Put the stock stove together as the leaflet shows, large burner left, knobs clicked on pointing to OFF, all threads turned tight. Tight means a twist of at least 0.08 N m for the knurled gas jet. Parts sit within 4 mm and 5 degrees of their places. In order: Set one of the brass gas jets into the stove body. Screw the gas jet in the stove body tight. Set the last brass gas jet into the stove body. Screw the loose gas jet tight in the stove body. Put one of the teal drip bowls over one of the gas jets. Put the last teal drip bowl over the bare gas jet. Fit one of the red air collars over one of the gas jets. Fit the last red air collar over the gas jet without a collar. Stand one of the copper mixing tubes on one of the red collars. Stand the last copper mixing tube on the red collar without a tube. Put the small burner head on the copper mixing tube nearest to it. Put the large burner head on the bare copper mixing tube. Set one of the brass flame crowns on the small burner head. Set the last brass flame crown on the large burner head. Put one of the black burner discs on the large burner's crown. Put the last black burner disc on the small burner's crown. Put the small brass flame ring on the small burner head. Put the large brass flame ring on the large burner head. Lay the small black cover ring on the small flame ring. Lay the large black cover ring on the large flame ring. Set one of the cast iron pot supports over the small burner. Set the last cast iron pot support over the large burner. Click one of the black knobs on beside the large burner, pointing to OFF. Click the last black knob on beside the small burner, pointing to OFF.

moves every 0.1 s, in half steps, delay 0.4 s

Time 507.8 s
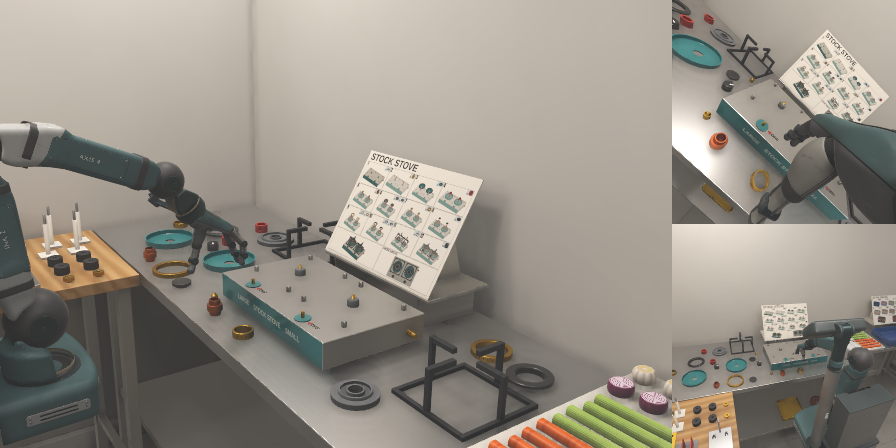C517 R437635605499600501580500560096t515488623i521606624m504606625e350557533

hold
R500504511497492497500
R500512528494480491500
R498518541493472487500
R498522547493470487500
R495522549492468486500
R495522549493468484500
R497520548493470484500
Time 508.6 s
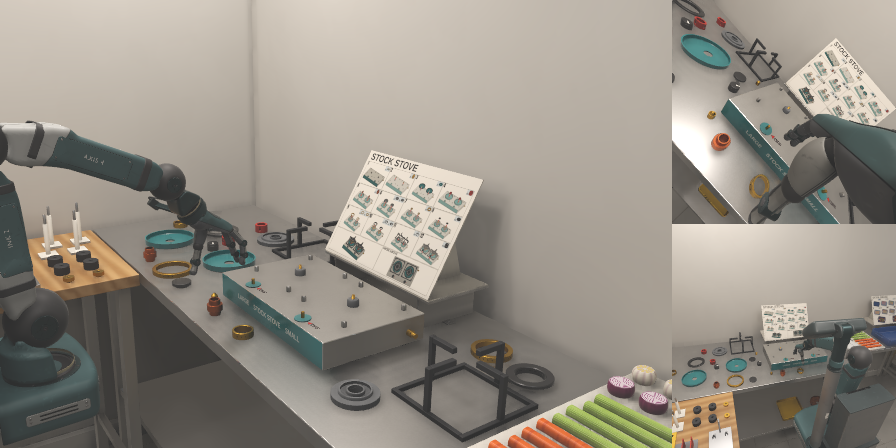C517 R437637610505600497571498570096t515488623i521606624m504606625e353556534

R495520544493472487500
R496514532496480490500
hold
R497500503
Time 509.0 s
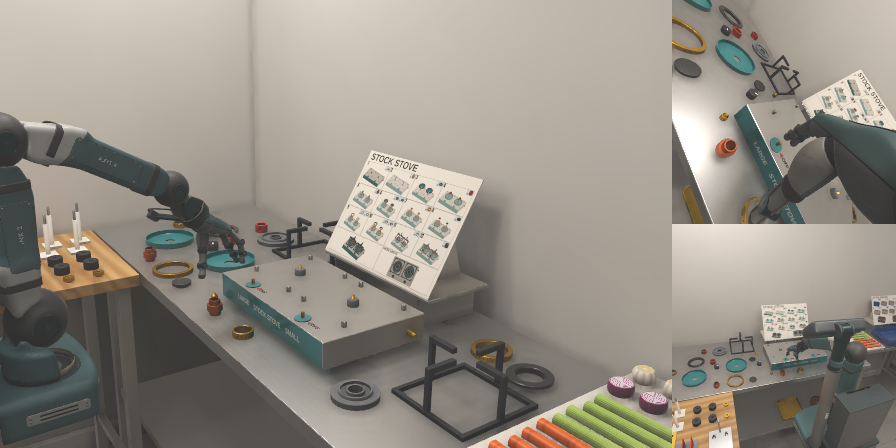C517 R438642620517598493553496585096t515488623i521606624m504606625e360556539

R499500501
hold
hold
hold
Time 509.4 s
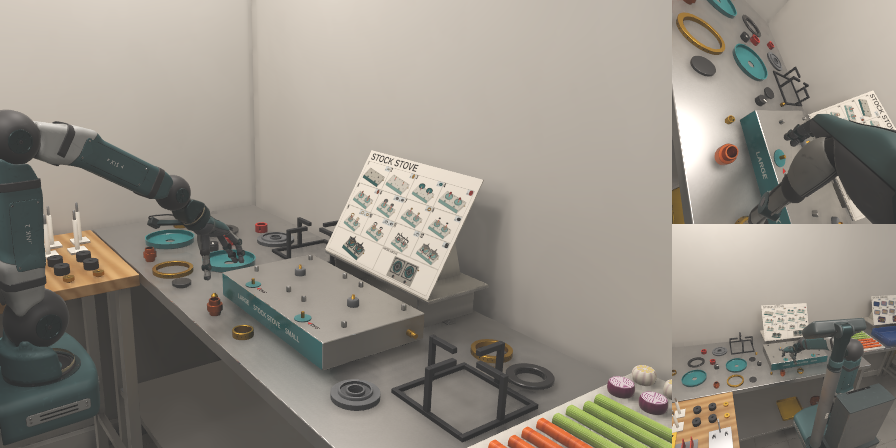C517 R437644624522597493545496589096t515488623i521606624m504606625e362555542

Ri499500500m500491500
Ri497500500m500470494
Ri495500500m501447474
Ri495500500m502448453
Rm502468456
Rm501489474
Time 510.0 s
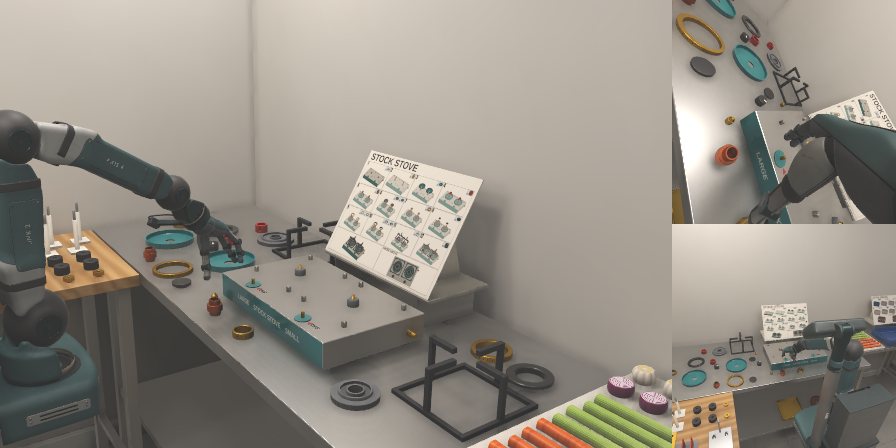C517 R437644624522597493545496589096t515488623i520606624m504595625e362555542

Rm501499492
Rm500500498
Rm500500499
hold
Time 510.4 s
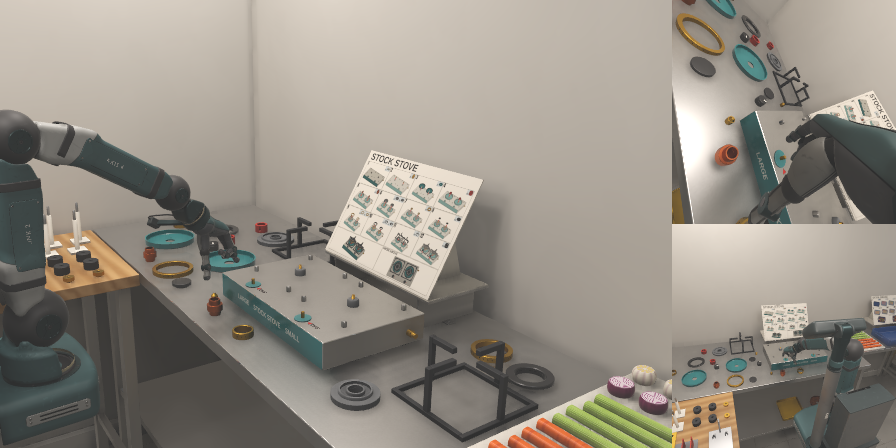C517 R437644624522597493545496589072t515488623i515605624m506544577e362555542

R500502500e503492503
Re506486506
Re507482507
Re508478509
Re510474510
Re513470513
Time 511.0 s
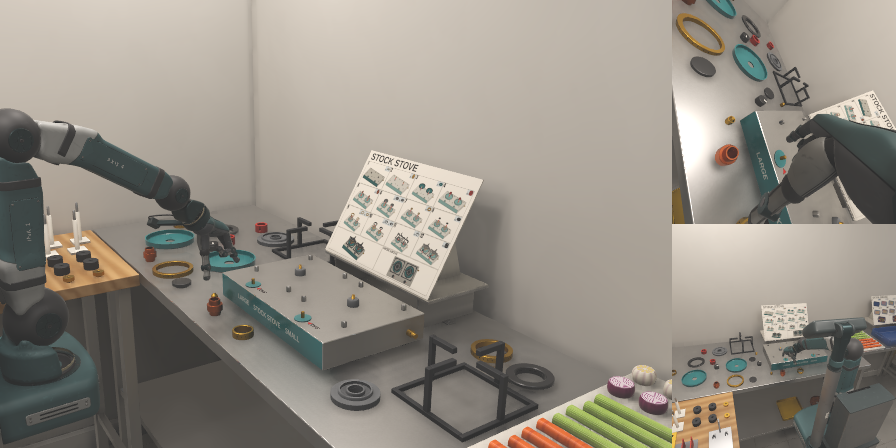C517 R437644624522597493545496589072t515488623i515605624m506543575e363554542

Re514468514
Re517464517
R500502500e518462519
Re520462520
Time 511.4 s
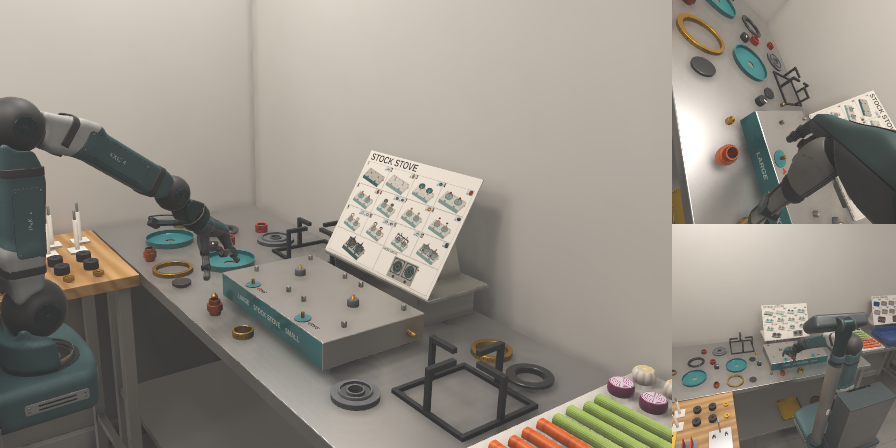C517 R437644624522597493545496589072t515488623i515605624m506543575e365548544

Re521462521
Re521462521
Re521464524
Re521464524
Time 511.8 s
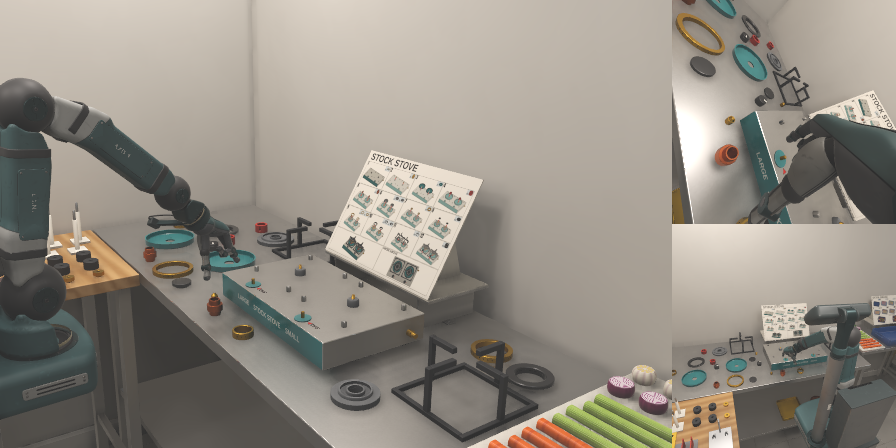C517 R437644624522597493545496589072t515488623i515605624m506543575e368540549

Re522466526
Re522466526
Re524468527
Re524468527
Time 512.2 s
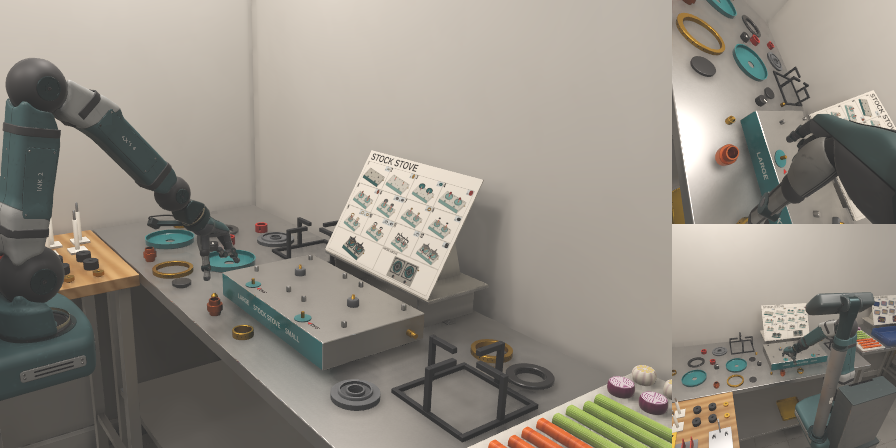C517 R437644624522597493545496589072t515488623i515605624m506543575e373532554

R500498500e524468527
Re522472526
Re518478521
Re515484516
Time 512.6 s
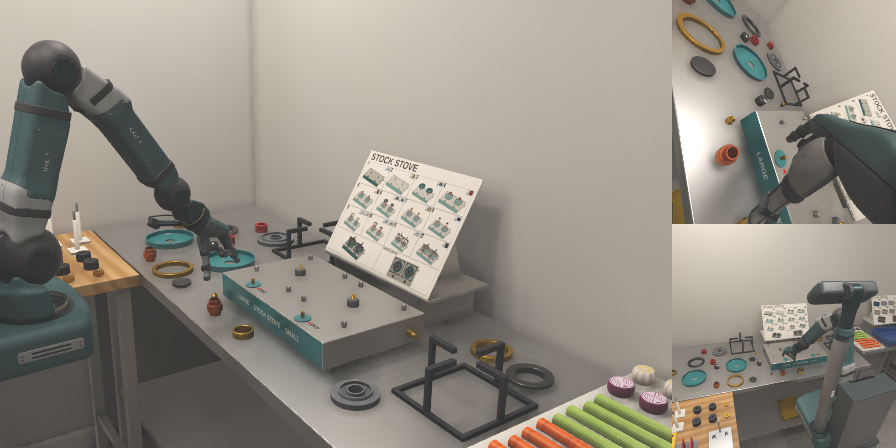C517 R437644624522597493545496589072t515488623i515605624m506543575e378525559

Re511488511
Re508490509
R500498500
hold
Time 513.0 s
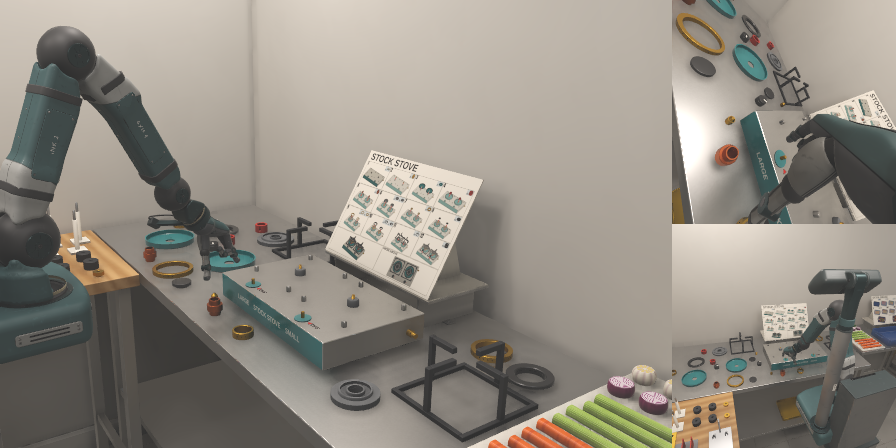C517 R437644625522597493545496589072t515488623i515605624m506543575e383520564

hold
hold
R493502518497488494500t500502501i500496501
R486508539496478490500t500512502i500483499
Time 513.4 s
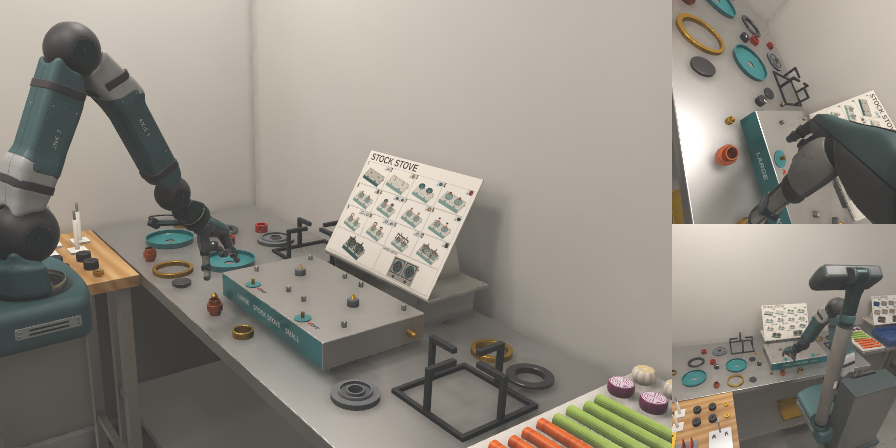C517 R437644624522597493545496589072t515488623i515605624m506543575e384519565

R481512552494474489500t500512501i500483498
R481514558493470487500t500513501i500486493
R478518558494470486500i501487484
R477524559496470484500i501489486
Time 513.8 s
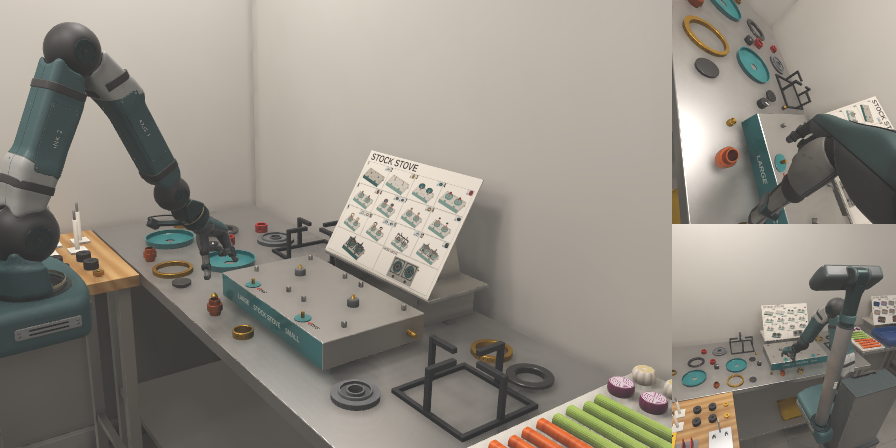C517 R436645628526596494537496593066t515490624i515599625m506543575e384520568

R477536562496470484500t500501497i501490490
R477550559496472484500t500504494i500496497
R481566549497478489500t500509487i500495500
R484576535499484490500t500511483
